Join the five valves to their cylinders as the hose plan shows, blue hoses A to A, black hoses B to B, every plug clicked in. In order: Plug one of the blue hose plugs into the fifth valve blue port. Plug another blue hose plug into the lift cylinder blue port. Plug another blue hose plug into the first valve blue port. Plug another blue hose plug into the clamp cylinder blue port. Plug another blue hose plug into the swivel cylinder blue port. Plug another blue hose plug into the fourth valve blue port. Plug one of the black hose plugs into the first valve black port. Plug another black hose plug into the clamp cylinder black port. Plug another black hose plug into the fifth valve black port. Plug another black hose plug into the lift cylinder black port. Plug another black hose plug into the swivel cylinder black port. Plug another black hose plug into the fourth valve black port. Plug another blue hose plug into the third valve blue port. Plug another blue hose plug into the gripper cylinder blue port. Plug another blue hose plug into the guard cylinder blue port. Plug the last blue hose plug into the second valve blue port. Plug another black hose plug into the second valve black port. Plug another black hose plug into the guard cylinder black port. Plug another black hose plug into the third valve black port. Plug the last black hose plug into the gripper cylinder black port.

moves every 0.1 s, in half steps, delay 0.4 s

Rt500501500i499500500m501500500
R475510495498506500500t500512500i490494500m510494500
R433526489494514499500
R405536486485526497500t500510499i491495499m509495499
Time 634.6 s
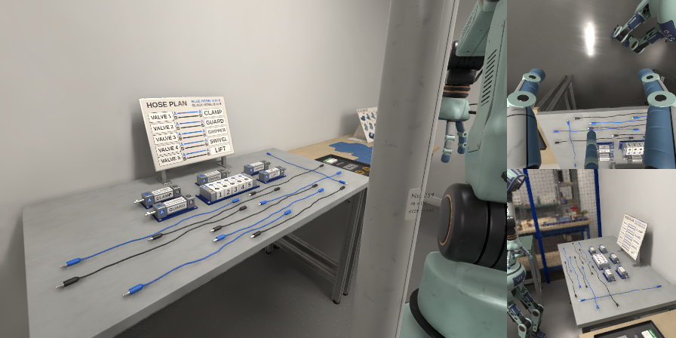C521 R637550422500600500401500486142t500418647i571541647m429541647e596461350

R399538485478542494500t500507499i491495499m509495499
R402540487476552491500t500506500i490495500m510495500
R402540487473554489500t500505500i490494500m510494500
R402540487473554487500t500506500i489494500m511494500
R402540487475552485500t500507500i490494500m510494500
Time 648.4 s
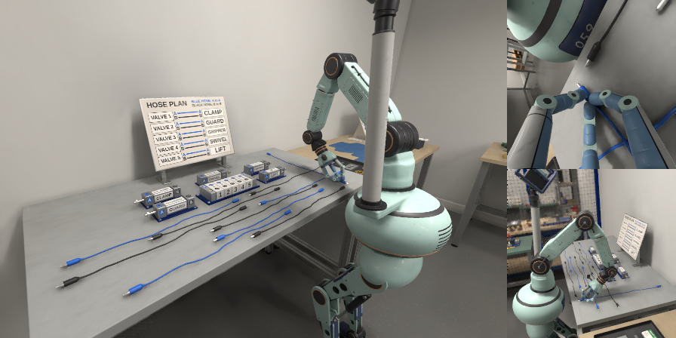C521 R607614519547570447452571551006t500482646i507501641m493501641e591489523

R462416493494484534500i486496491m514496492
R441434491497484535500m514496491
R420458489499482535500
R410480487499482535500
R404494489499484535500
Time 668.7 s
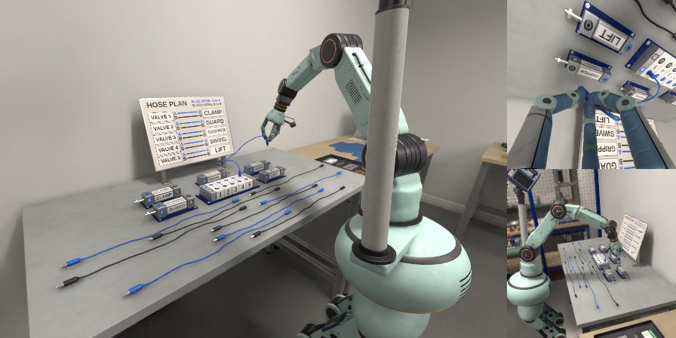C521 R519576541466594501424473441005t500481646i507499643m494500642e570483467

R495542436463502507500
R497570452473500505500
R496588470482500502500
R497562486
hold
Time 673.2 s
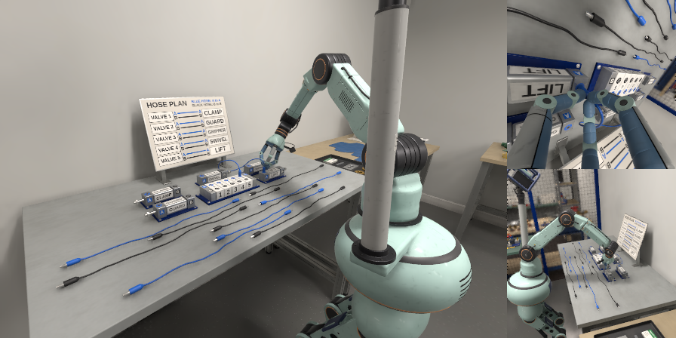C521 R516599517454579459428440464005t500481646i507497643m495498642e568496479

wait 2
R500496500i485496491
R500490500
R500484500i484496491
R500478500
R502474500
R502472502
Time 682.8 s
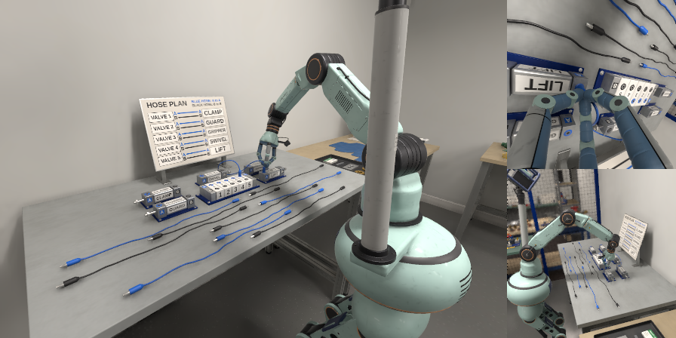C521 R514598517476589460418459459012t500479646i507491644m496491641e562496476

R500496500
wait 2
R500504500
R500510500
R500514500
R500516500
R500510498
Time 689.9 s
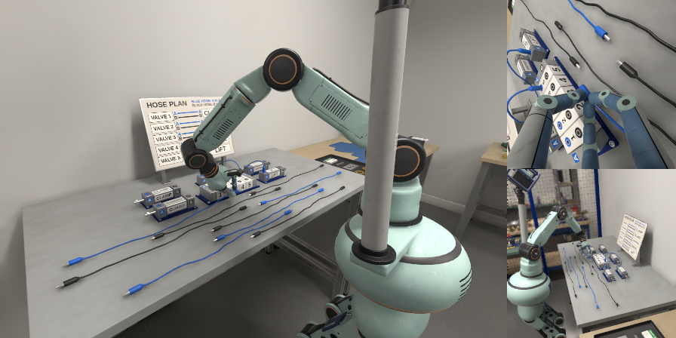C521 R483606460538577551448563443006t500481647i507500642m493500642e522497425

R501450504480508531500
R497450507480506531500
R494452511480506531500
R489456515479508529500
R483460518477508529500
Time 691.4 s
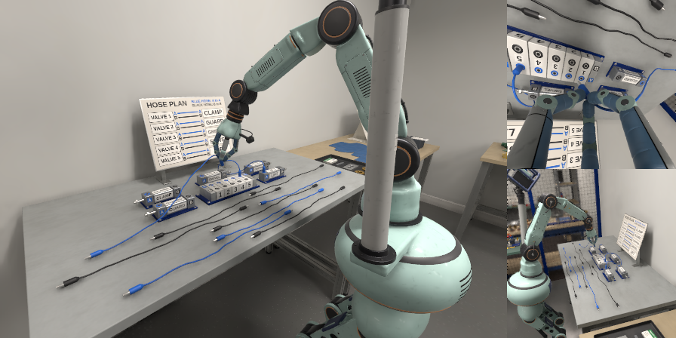C521 R471576469464593497420468449006t500481647i507498642m494498642e558471436

R484584513488502513500
R493560505
R498522500
hold
hold
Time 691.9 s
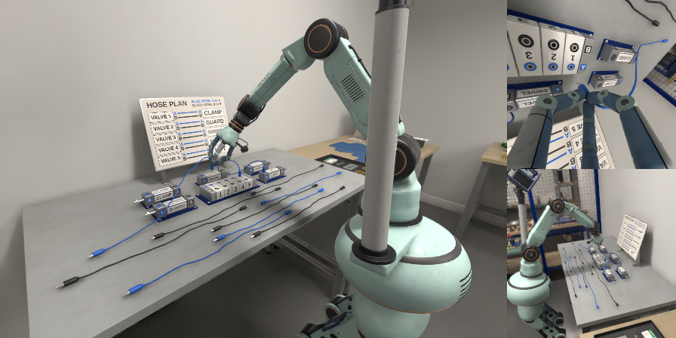C521 R462585477443580481428441463006t500481647i507498642m494498642e551480448

hold
hold
R504504497498498500500
R507510496496496499500
R507512496493496497500
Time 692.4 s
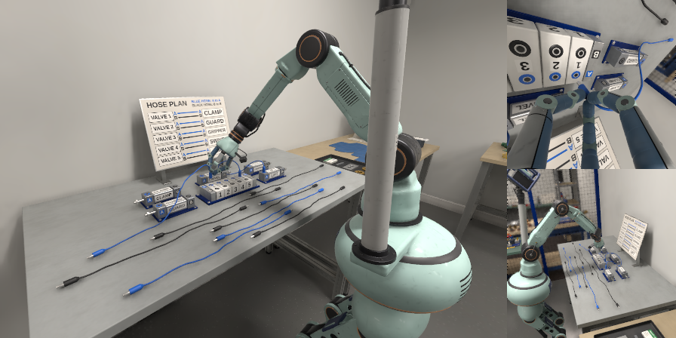C521 R461593478441578480430438465006t500481647i507498642m494498642e548484452

R505512497493496497500
R498514498
R488516502
R490516502
R500518500
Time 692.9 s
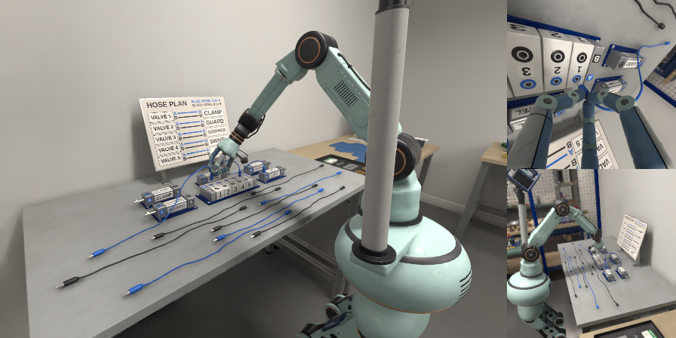C521 R462594477443578476430438465006t500481647i507498642m494498642e548485453

R504520499
R502526502
R502526502
R502530502i485495491m515495491
R502528502i485495491
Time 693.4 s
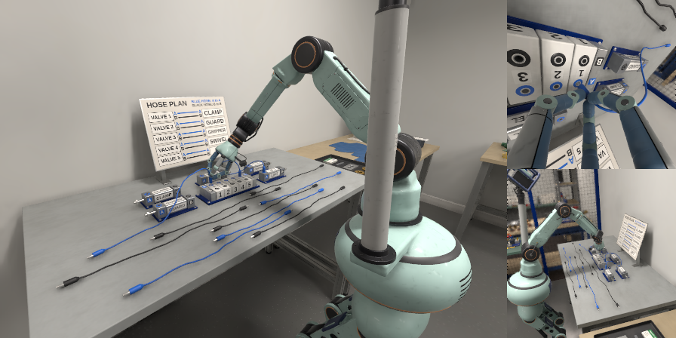C521 R461598477443578474430438465006t500481647i507498642m494499642e545488455

R502524502
R500520500
R500516500
R497508496
R495498495
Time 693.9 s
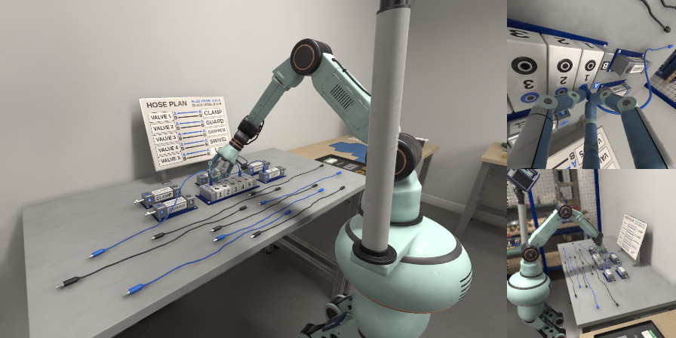C521 R462601477442578474431437465006t500482647i507502643m494503643e545490456

R495494495
R497494496i485496491m515495491
Ri485498492m515497491
Rm516498491
hold
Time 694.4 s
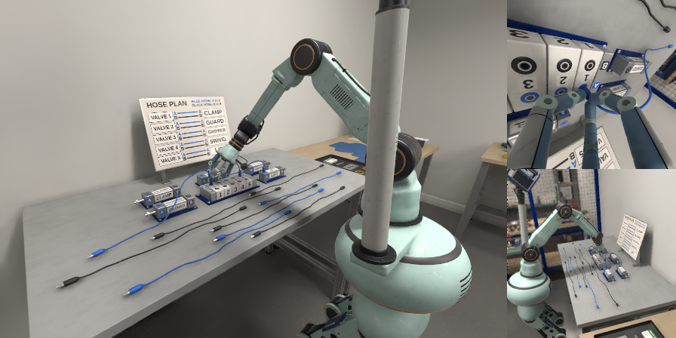C521 R462600477443578474430437465005t500482647i507500643m494501643e545489455

hold
R500504500i484498491
R500510500
R500516500
R500518498
R498512498
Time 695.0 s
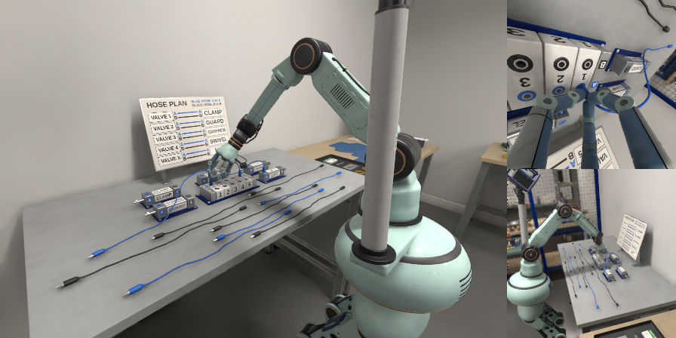C521 R461600477443578474430438465005t500481647i506498643m494498642e545489455

R498504498i484495490m516496490
R498502498
hold
hold
Ri503506501m496507502
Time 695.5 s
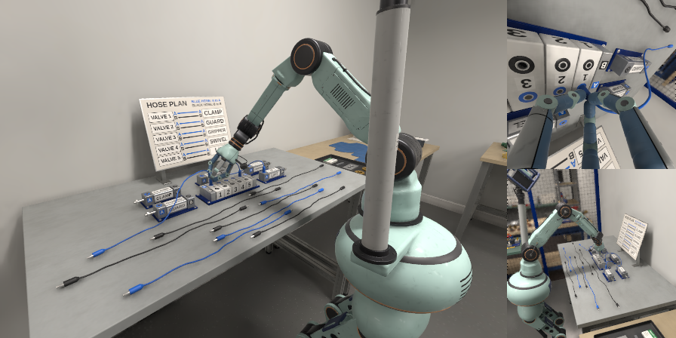C521 R462600477443578474430437465005t500482647i506500643m493500643e545489455

R502498502i514513505m487512505
R520464508i515514505m486514505
R536426515498502498500i513512504m489511504
R528404507491510496500i502503501m498502501
R504406489482518491500i497498499m502498499
R476430460471530485500m504497499
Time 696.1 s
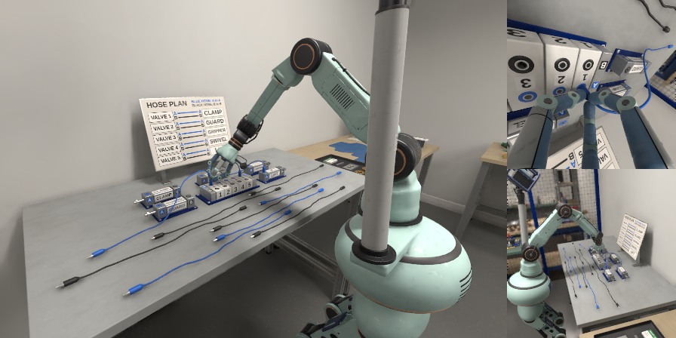C521 R462600477443578474430438465009t500482647i509503644m490503644e545489455

R455462436462540481500
R444484423459544480500
R442492424459544480500
R444498423459544480500
R444500423457544478500
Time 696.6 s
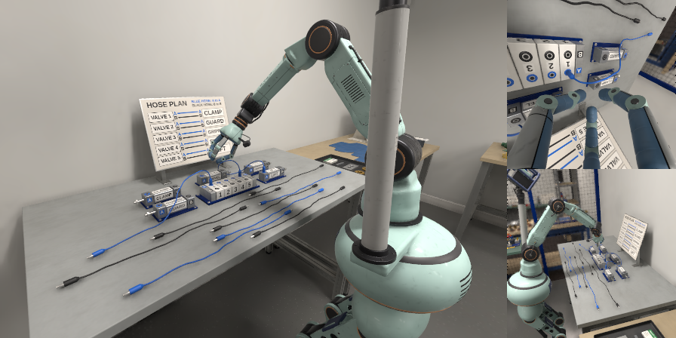C521 R465578475444578472423439484023t500482647i517510647m483510647e554478448

R444500423459546478500
R444500423461544477500
R446502423461544477500
R446500423460544475500
R444500423460544475500
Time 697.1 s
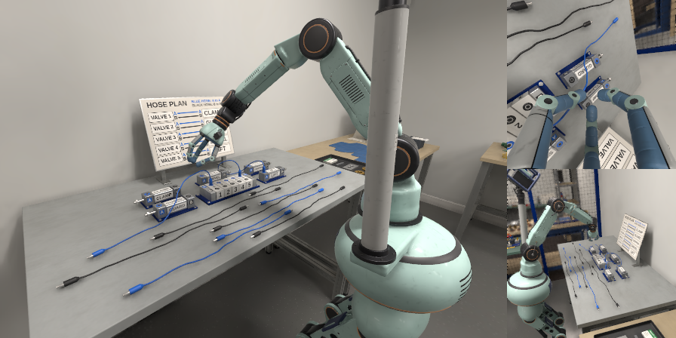C521 R449576454447577465417460538021t500482647i516510647m484510647e547480442

R444500423460544475500
R446502425460544473500
R446500425462542473500
R444500423462542471500
R444500422462544471500
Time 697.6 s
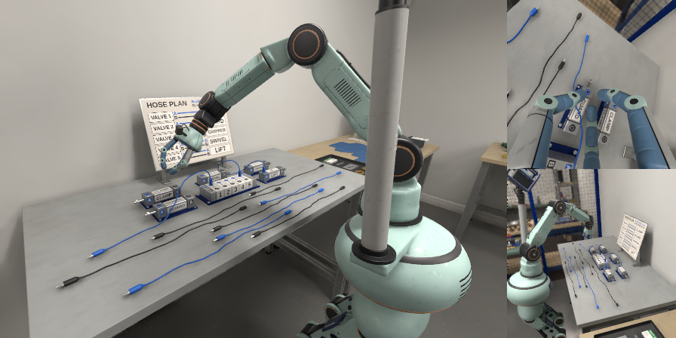C521 R434576433449576459437499577021t500482647i516510647m484510647e537484436

R446504423462542471500
R446510425461542469500
R450530432463542469500
R458552441465542468500
R469574459465540468500
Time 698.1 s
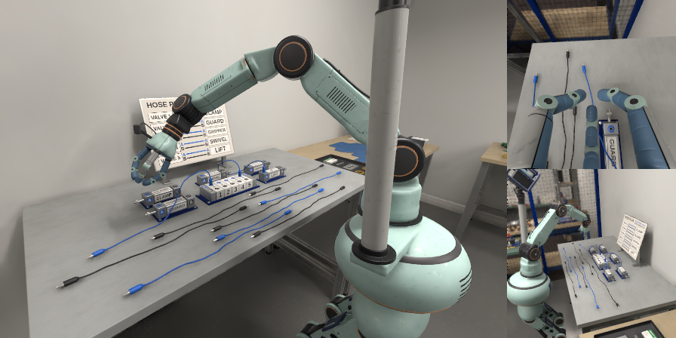C521 R419576412452574453477541588021t500482647i516510647m484510647e527493429

R481592477466538470500
R493602493475528478500
R498602498485518487500
R500564500493508493500
hold
